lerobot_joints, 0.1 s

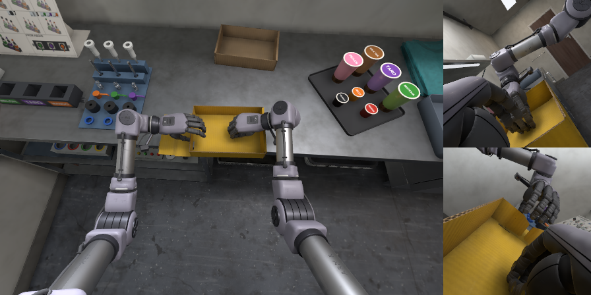R joints 31 -6 70 52 -94 -80, 548 -36 852, 1 36 -93, 0 93 36, 0, tips 16 49 119, 21 57 125, 5 57 124, -12 59 121, -31 60 110. L joints 20 11 88 83 -90 -71, 514 120 903, 7 -58 -81, -10 81 -58, 61, tips 16 -8 125, 24 -84 125, 5 -84 125, -14 -85 122, -36 -84 109. Torso joints 476. Base. Head 3 69. Camera 217 3 1563, 36 2 -93, 6 -100 0
{"right_j1.pos": 30.6, "right_j2.pos": -6.4, "right_j3.pos": 70.3, "right_j4.pos": 52.4, "right_j5.pos": -93.9, "right_j6.pos": -79.9, "right_grip.pos": 0, "right_thumb_x.pos": 16.3, "right_thumb_y.pos": 48.7, "right_thumb_z.pos": 119.2, "right_index_x.pos": 21.4, "right_index_y.pos": 57.3, "right_index_z.pos": 124.7, "right_middle_x.pos": 5.0, "right_middle_y.pos": 56.8, "right_middle_z.pos": 123.8, "right_ring_x.pos": -11.8, "right_ring_y.pos": 58.5, "right_ring_z.pos": 121.4, "right_little_x.pos": -30.8, "right_little_y.pos": 60.2, "right_little_z.pos": 109.7, "left_j1.pos": 19.9, "left_j2.pos": 11.3, "left_j3.pos": 87.8, "left_j4.pos": 82.8, "left_j5.pos": -89.6, "left_j6.pos": -71.0, "left_grip.pos": 63, "left_thumb_x.pos": 15.6, "left_thumb_y.pos": -8.4, "left_thumb_z.pos": 124.9, "left_index_x.pos": 23.9, "left_index_y.pos": -83.9, "left_index_z.pos": 125.3, "left_middle_x.pos": 5.0, "left_middle_y.pos": -84.0, "left_middle_z.pos": 125.3, "left_ring_x.pos": -14.2, "left_ring_y.pos": -84.6, "left_ring_z.pos": 121.7, "left_little_x.pos": -35.9, "left_little_y.pos": -84.3, "left_little_z.pos": 109.5, "t1.pos": 476.0, "forward.pos": 0.0, "left.pos": 0.0, "turn_left.pos": 0.0, "pan.pos": 3.3, "tilt.pos": 68.8}

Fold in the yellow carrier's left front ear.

{"right_j1.pos": 29.9, "right_j2.pos": -6.6, "right_j3.pos": 69.4, "right_j4.pos": 51.1, "right_j5.pos": -92.9, "right_j6.pos": -80.8, "right_grip.pos": 1, "right_thumb_x.pos": 15.8, "right_thumb_y.pos": 45.2, "right_thumb_z.pos": 120.7, "right_index_x.pos": 21.4, "right_index_y.pos": 53.2, "right_index_z.pos": 123.6, "right_middle_x.pos": 5.0, "right_middle_y.pos": 56.2, "right_middle_z.pos": 124.0, "right_ring_x.pos": -11.9, "right_ring_y.pos": 58.4, "right_ring_z.pos": 121.3, "right_little_x.pos": -30.9, "right_little_y.pos": 60.1, "right_little_z.pos": 109.7, "left_j1.pos": 18.3, "left_j2.pos": 6.8, "left_j3.pos": 91.0, "left_j4.pos": 78.1, "left_j5.pos": -89.5, "left_j6.pos": -69.3, "left_grip.pos": 62, "left_thumb_x.pos": 14.9, "left_thumb_y.pos": -9.2, "left_thumb_z.pos": 124.4, "left_index_x.pos": 23.8, "left_index_y.pos": -84.0, "left_index_z.pos": 125.3, "left_middle_x.pos": 5.0, "left_middle_y.pos": -84.1, "left_middle_z.pos": 125.3, "left_ring_x.pos": -14.1, "left_ring_y.pos": -84.8, "left_ring_z.pos": 121.7, "left_little_x.pos": -36.0, "left_little_y.pos": -84.2, "left_little_z.pos": 109.5, "t1.pos": 474.9, "forward.pos": 0.0, "left.pos": -0.2, "turn_left.pos": 0.0, "pan.pos": 3.3, "tilt.pos": 68.8}
